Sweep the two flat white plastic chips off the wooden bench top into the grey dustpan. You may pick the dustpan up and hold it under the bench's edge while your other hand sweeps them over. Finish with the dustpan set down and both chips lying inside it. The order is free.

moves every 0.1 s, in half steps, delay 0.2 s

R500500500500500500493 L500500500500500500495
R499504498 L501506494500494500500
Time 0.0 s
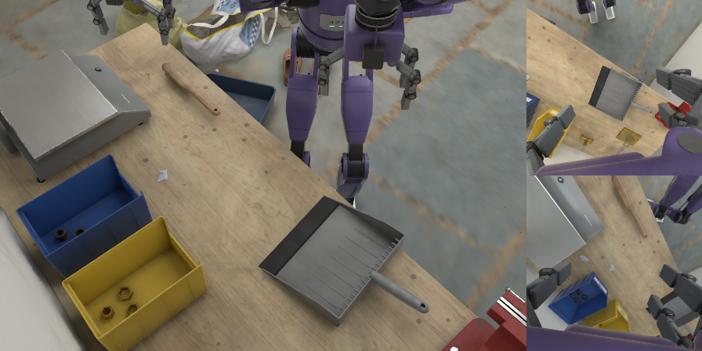C554 R423679479500600500599500490128e418638560 L536673421500600500599500490128e608631461

R498512494501500502475 L500516486500484500482
R496524491501498504500 L499534471498466501500
R494536485499498506460 L499552454498448501464
R490548480499498506460 L500568441498432501500e488516484
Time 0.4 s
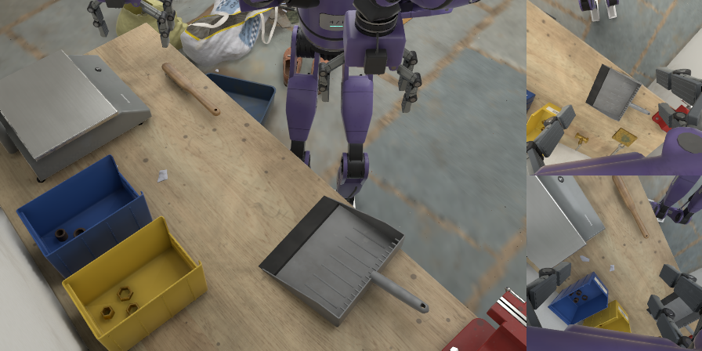C554 R422681478498600500600502490123e418638560 L536676418500600499600500504120e608632460

R488556477500498507460 L497578431497420502471e484518482
R487562475501496509466 L498584425495414503500e479522478
R489562474500496510462 L498586425495412503471e478526476
R490560475499498508500 L498586425496412505500e473530473
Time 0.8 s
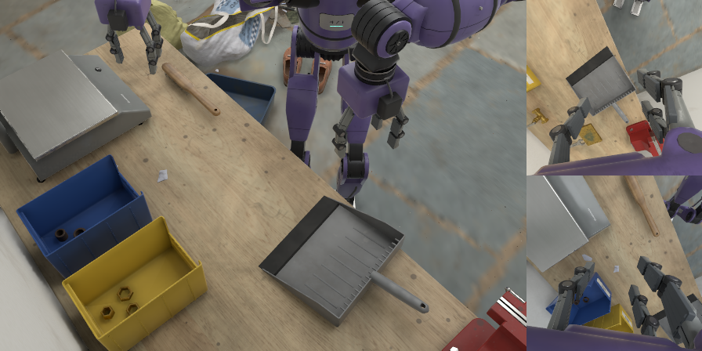C554 R420692474494600500599506492065e416639557 L536691406499600498586502552077e606635456

R490560475499498508468 L497586424495412506475e469532473
R490560475500496507500 L499586422495414506500e466536473
R489560474500496507478 L498586425496414505487
R487560475500498510500 L498586425497412507500
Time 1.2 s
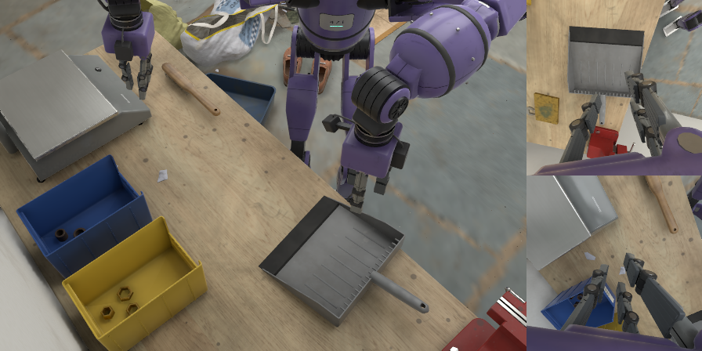C554 R418707467487599500599514495009e412643550 L536712387498600495527505596041e597644449

R488562477500498510500 L497588424496412508500
R490558475500496507500 L498584425496414508500
R491556477500496507500 L497580431496418508500
R490548480500498507500 L499568440496430508500
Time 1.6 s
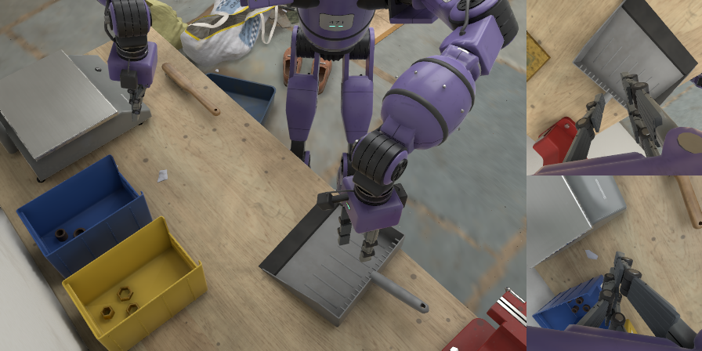C554 R415719462481598501598519496000e409647545 L535729372498600493468506595035e589653444

R494536485499498506500 L498552452497448507500
R497522492 L498532470496466505500
R499510498500500503500 L500516486497482502500
R500504500
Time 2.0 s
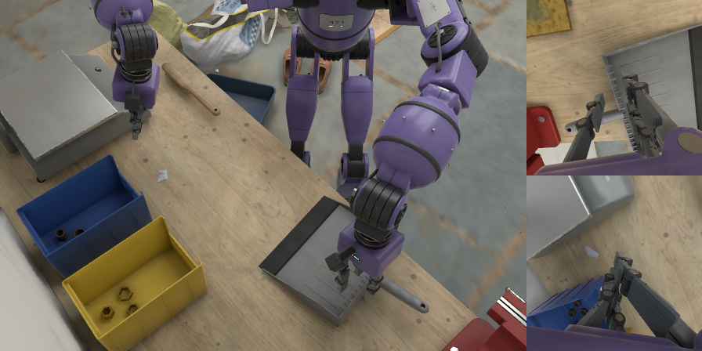C554 R414729458476597501597524498000e405654538 L535743360497600491428504569035e579667439

R500502500
L499500498
hold
hold
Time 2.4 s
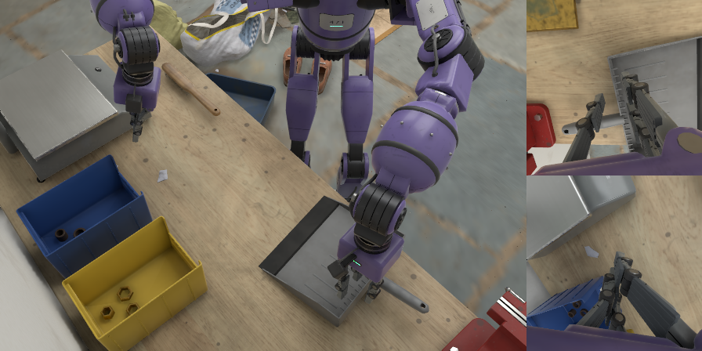C554 R413730458475597501597525498000e405655537 L535744359497599489425505566035e578669439

hold
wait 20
L500508500
L499520498
L498536497
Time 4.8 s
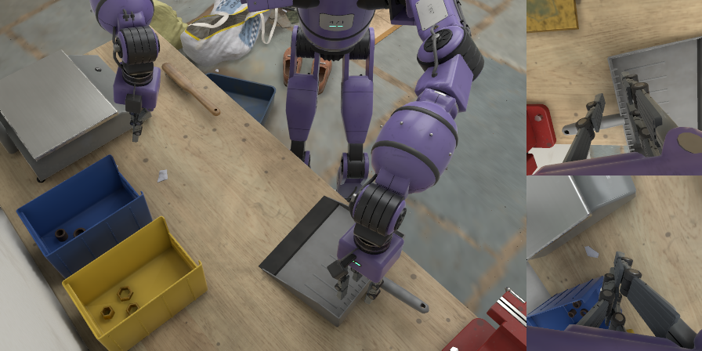C554 R413730458475597500597525498000e405655537 L535744359497599489425505566035e578670439

L495546496
L495546496
L495536496
L498520497
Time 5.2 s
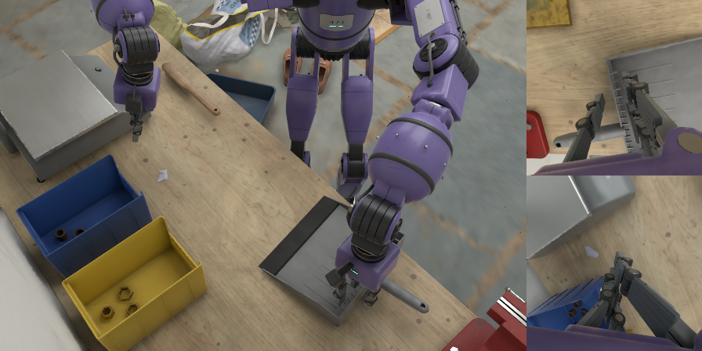C554 R413730458475597501597525498000e405655537 L534753359497599490425504566035e576675438

L499508498
L500504500
hold
hold
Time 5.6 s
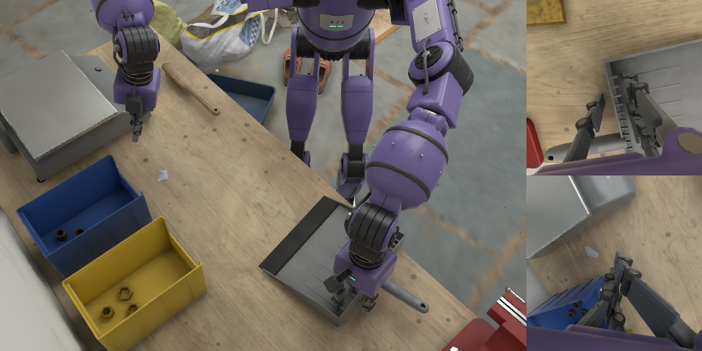C554 R413730458475597500597525498000e405655537 L534756358497599489425505566035e575678437

L500498500500500500465
hold
L500500500
hold
hold
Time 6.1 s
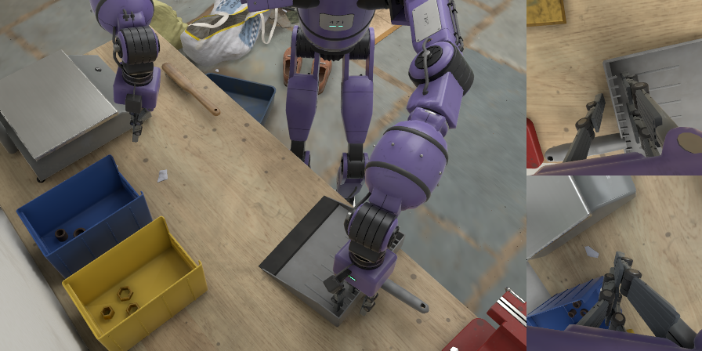C554 R413730458475597500597525498000e405655537 L534756358497599489425505566034e575677437

hold
hold
hold
L500500500
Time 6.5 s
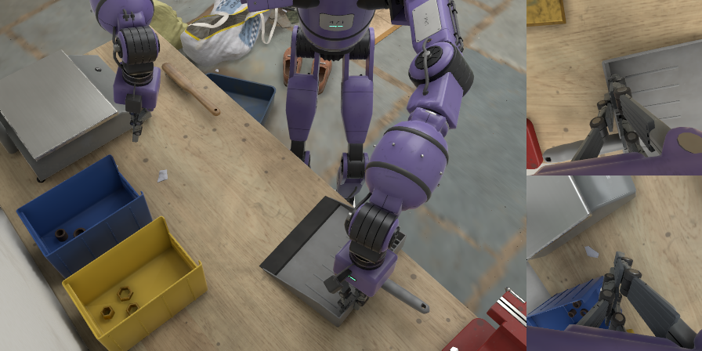C554 R413730458475597500597525498000e405655537 L534756358496599490425504566003e575678437

L501490502
L501478504499500498500e501476502
L501462509502500503500e507468503
L504448512505500507500
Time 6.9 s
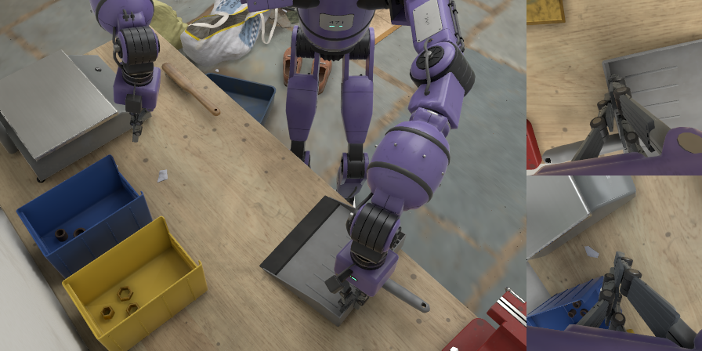C554 R413730458475597501597525498000e405655537 L534755359496599490425504566003e576675438

L505450511506500505500
L501462509505500504500
L501480504504500502500
L500492503
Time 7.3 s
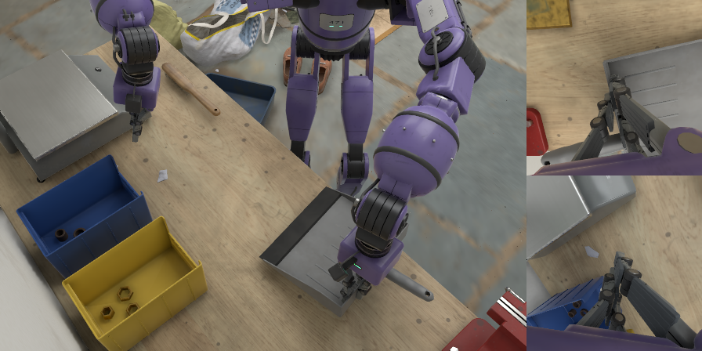C554 R413729458475597500597525498000e405655537 L535745361493599492425500566003e579669439

hold
hold
hold
L507498513503496500500
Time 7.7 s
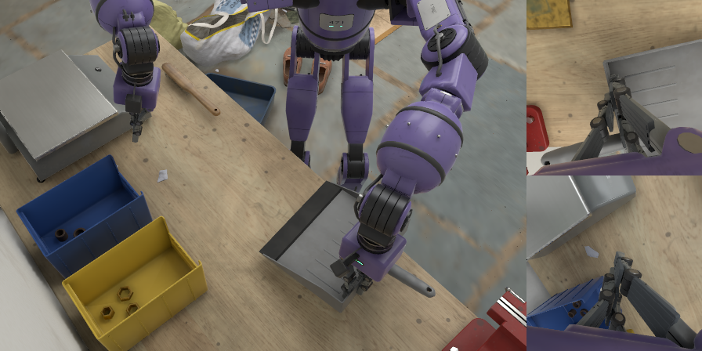C554 R413730458475597501597525498000e405655537 L535744361492599493425499566003e579669439

L516498526503490500500
L529496543503480500500
L539496561503474500500
L549496578504468502500
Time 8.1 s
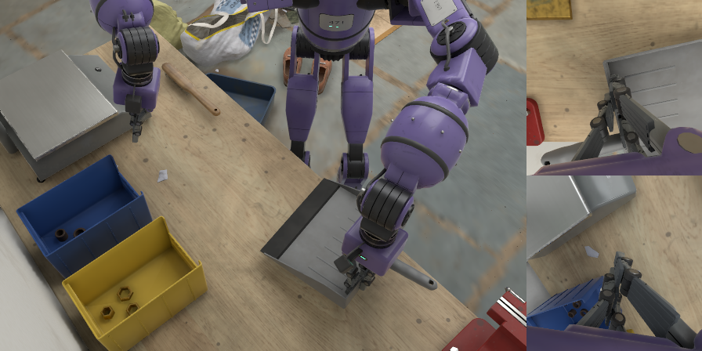C554 R413730458475597501597525498000e405655537 L537744365493599492421499561003e583666439

L557496590506462501500
L559496593506460501500
L558496594506460501500e590472539
L558498594506460501500e593492537
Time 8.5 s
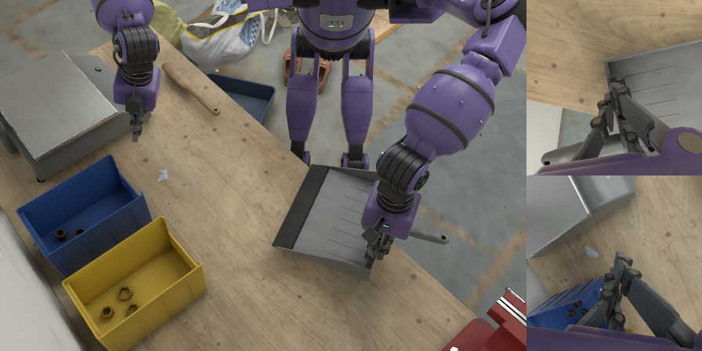C554 R413730458475597501597525498000e405655537 L548744382494599490407498538003e601652446

L560498590506460501500e594500541
L558500591506460501500e593508544
L558502591504460502500e585510547
L558508591504460502500e583514551
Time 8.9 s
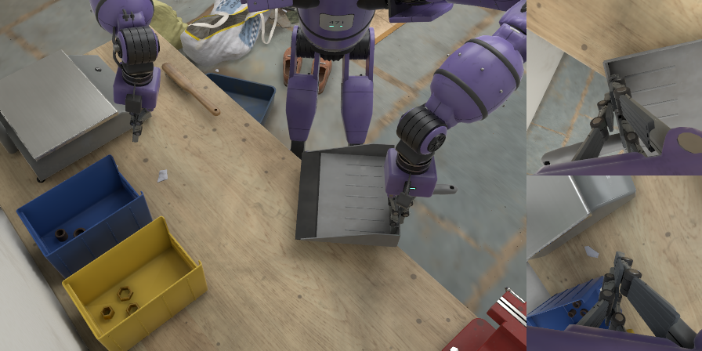C554 R413730458475597501597525498000e405655537 L562743405497599490400497503003e626648458

L558512591504460502500e582524552
L560514590504460502500e575522557
L558516589502460503500e573528561
L557518590501460502500e573536564
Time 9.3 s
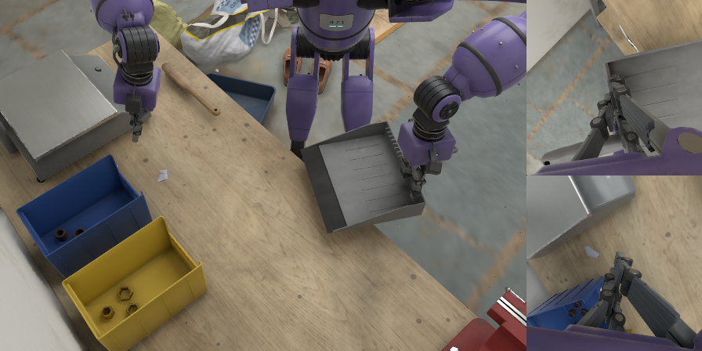C554 R413730458475597501597525498000e405655537 L575746425499599489404496472003e644651470

L556520588501462502500
L549530578502466503500
L538542564502472503500
R500504497 L526560543501482502500
